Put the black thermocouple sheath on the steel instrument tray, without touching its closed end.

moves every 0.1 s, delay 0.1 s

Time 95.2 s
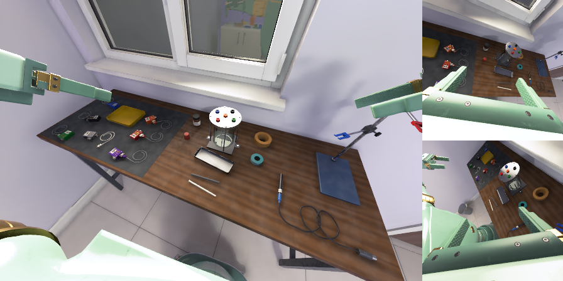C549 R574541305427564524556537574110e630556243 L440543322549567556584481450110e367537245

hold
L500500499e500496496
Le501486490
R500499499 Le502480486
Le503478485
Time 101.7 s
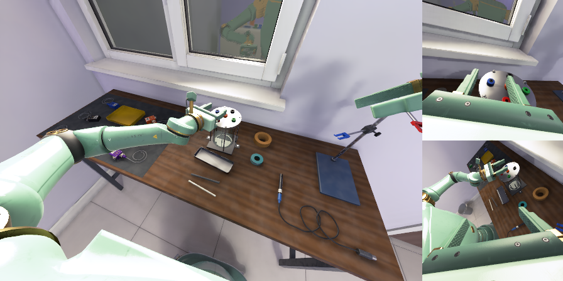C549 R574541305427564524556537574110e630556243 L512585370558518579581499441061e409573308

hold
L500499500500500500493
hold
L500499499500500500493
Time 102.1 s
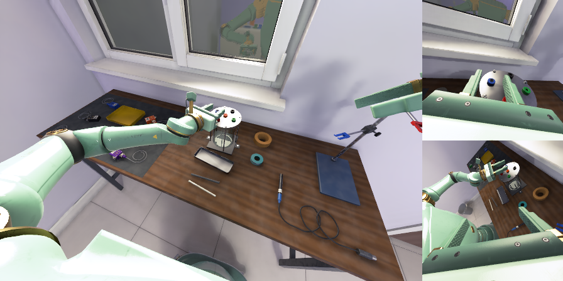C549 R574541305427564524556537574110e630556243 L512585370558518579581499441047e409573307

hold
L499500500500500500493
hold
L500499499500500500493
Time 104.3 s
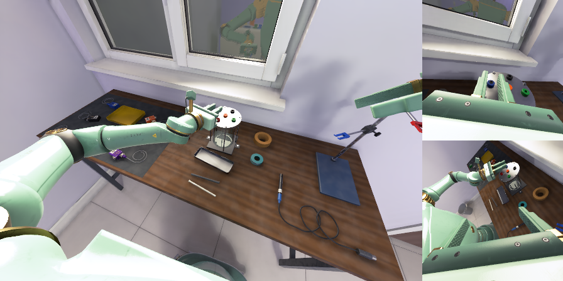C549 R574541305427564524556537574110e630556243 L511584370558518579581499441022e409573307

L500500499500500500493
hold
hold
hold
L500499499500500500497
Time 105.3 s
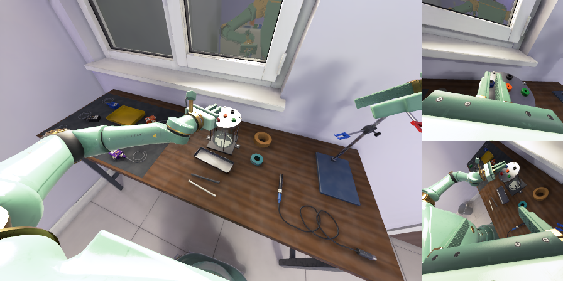C549 R574541305427564524556537574110e630556243 L511585370558518579581499441012e409573307

L500503499
hold
hold
L500500499499500500495
hold
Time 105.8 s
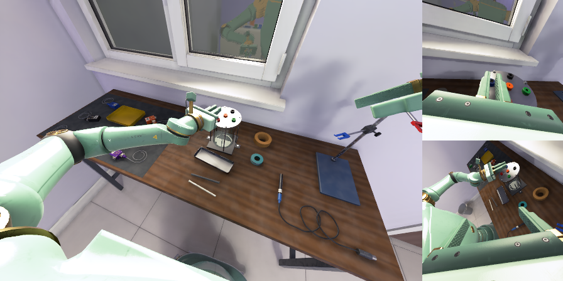C549 R574541305427564524556537574110e630556243 L511585370558518579581499441012e409573307

hold
L500500500500500500497
hold
hold
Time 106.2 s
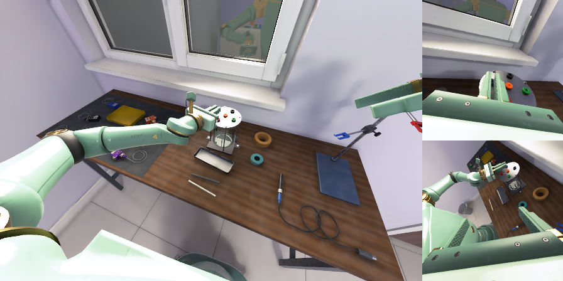C549 R574541305427564524556537574110e630556243 L512585370558518579581499441007e409573307

hold
L500498500
L500496500
hold
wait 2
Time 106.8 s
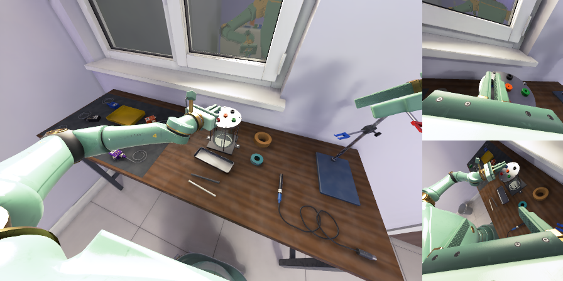C549 R574541305427564524556537574110e630556243 L512584370558518579581499441007e409573308

L500498500
L500496500
L500490500
L500482500
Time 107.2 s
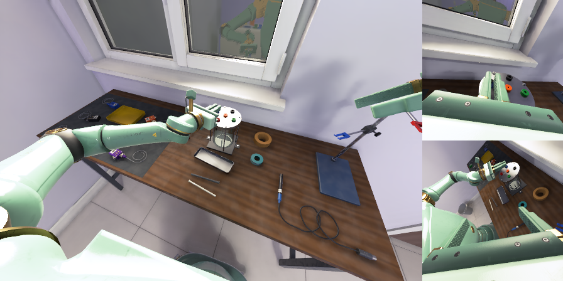C549 R574541305427564524556537574110e630556243 L512582370558518579581499441007e409572308

L500472500
L500464500
L500462500
L500462500
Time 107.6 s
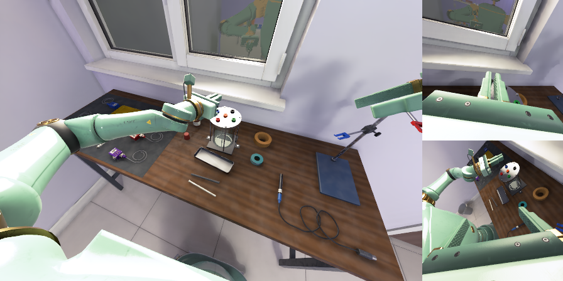C549 R574541305427564524556537574110e630556243 L512568370558518579581499441007e409565311

L500462500
L500463499500501501500
L499469493501502505500
L497477485503504509500
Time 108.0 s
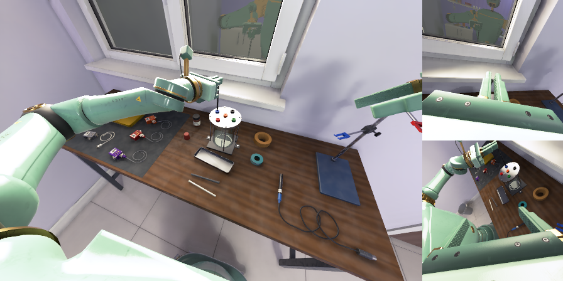C549 R574541305427564524556537574110e630556243 L511553368559520579580502440007e409555314

L495492476504506513500
L493504469504507516500
L493511467504508516500
L493515467504508517500
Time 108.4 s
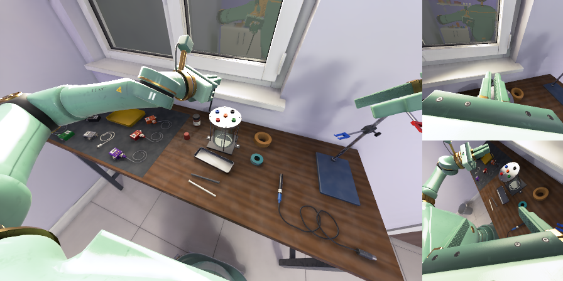C549 R574541305427564524556537574110e630556243 L509553356561528574571523433007e403550312

L495518471504508517500
L499521475504508517500
L503526480503508517500
L506529484503508517500
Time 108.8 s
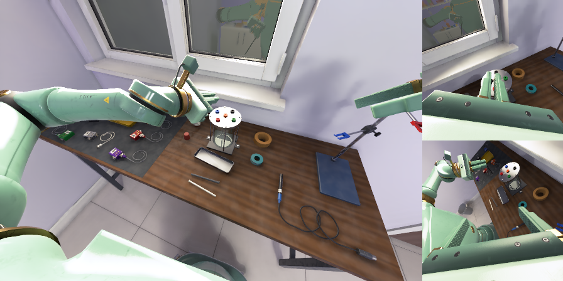C549 R574541305427564524556537574110e630556243 L508563345561539569554544428007e403549312

L507532485504508517500
L508534485504508517500
L507535483504508517500
L506535482504507517500
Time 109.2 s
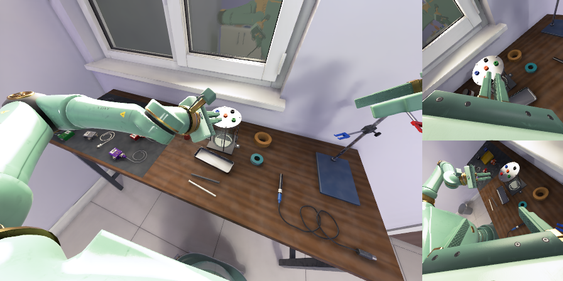C549 R574541305427564524556537574110e630556243 L511578339557550565531560426007e408552315

L505534481504507517500e518506509
L504533481504508517500
L504533483504508516500
L504533484504508516500
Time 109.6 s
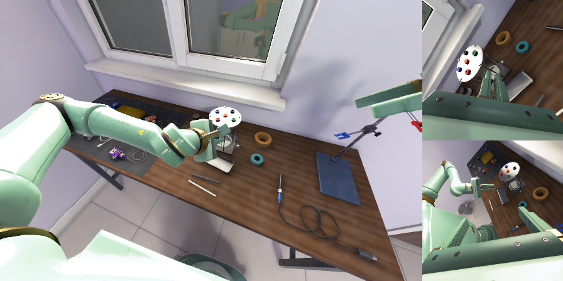C549 R574541305427564524556537574110e630556243 L514593331550560563506570429007e417555318

L505534487504508517500
L507534489504507517500
L508534491504507517500
L508532492503507516500
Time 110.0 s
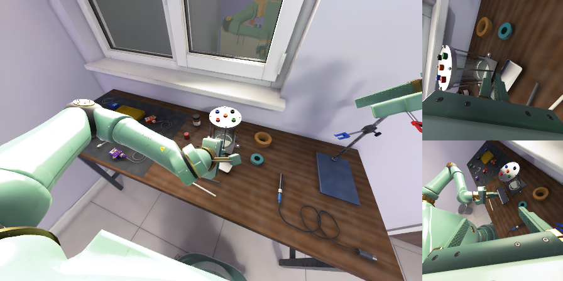C549 R574541305427564524556537574110e630556243 L517609326541567562479573435007e428561320

L506526493503506512500
L504518495502504508500
L501510499501502504500
L499505502
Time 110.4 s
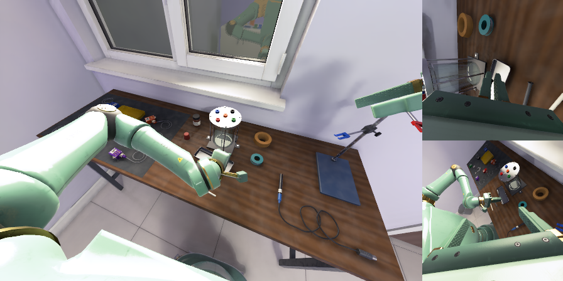C549 R574541305427564524556537574110e630556243 L519618324535570562465571439007e435564320

hold
hold
L500500500
hold
hold
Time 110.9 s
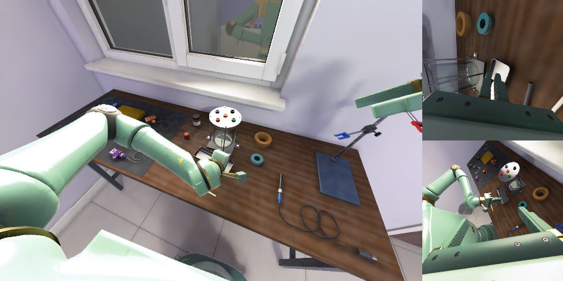C549 R574541305427564524556537574110e630556243 L518618325535570562466571439007e435564320

hold
L501503499497499502500
L501507499494498504500
L501509500492498505500
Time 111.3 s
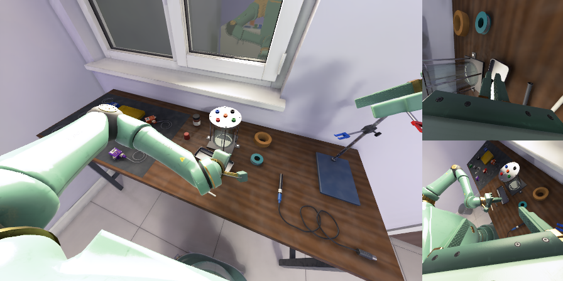C549 R574541305427564524556537574110e630556243 L519620325532574559464567435007e436563321

L501510500489499506500
L501509501488500506500
L501508502487500506500
L502506503488500506500
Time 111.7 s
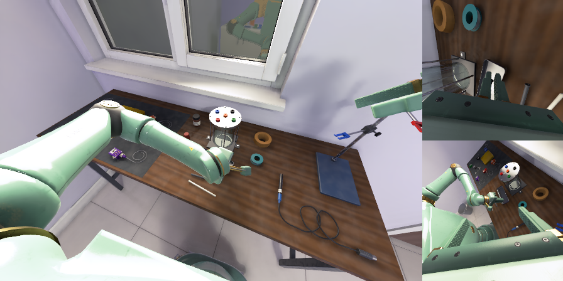C549 R574541305427564524556537574110e630556243 L519625326524586545459551424007e439560322

L503505503491500505500
L502505502495500503500
L501504501
hold
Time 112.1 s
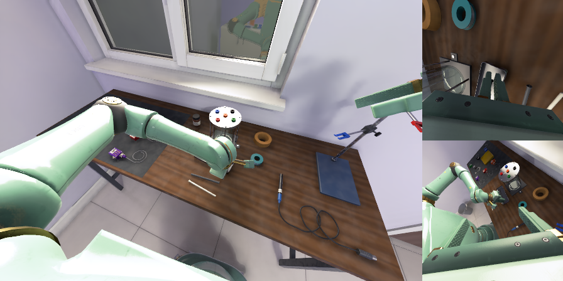C549 R574541305427564524556537574110e630556243 L520627327520591537457542420007e441559322

hold
hold
L500499500500500500505
hold
hold
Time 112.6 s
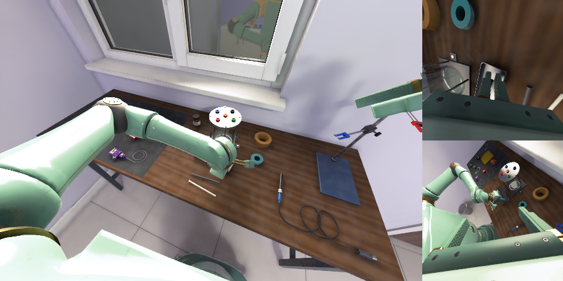C549 R574541305427564524556537574110e630556243 L520627327520591537457542420012e441559322

hold
L500494499501500499500
L499482498
L499470498505500497500
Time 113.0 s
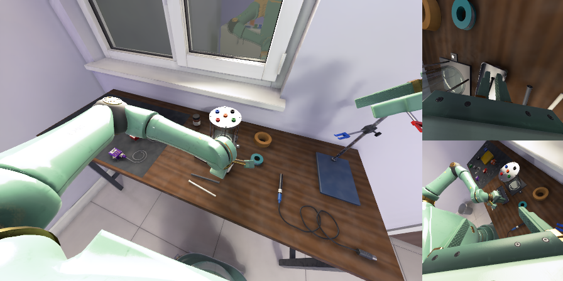C549 R574541305427564524556537574110e630556243 L520625327520590538457543420012e440557322

L499463497511500494500
L497459495515500492540
L496458493517499492540
L497462493515499492540
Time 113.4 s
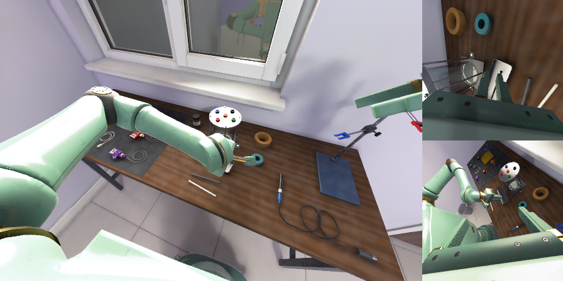C549 R574541305427564524556537574110e630556243 L519608325529580553462560429046e438551324

L498469494512500494527
L498480496508500496500
L499491498504500498500
hold
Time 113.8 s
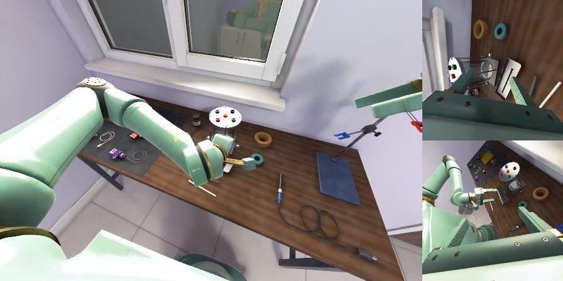C549 R574541305427564524556537574110e630556243 L518597323535568564468573440079e438548324

hold
hold
hold
hold
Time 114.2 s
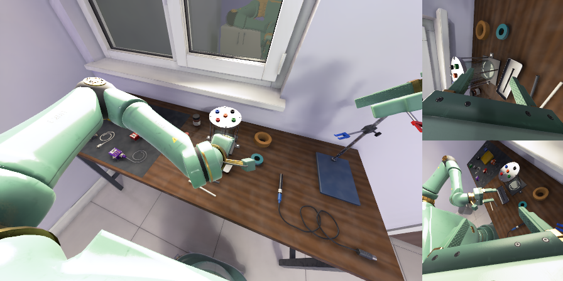C549 R574541305427564524556537574110e630556243 L518597323535568565468573440079e438548324

hold
hold
hold
hold
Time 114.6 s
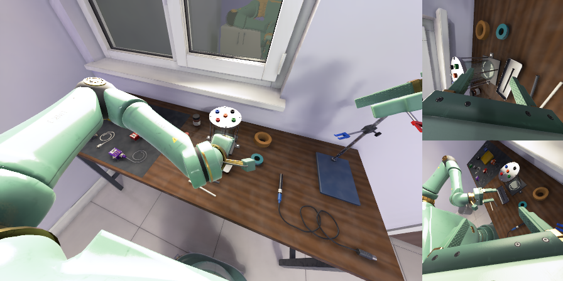C549 R574541305427564524556537574110e630556243 L518597323535568564468573440079e438548324

done
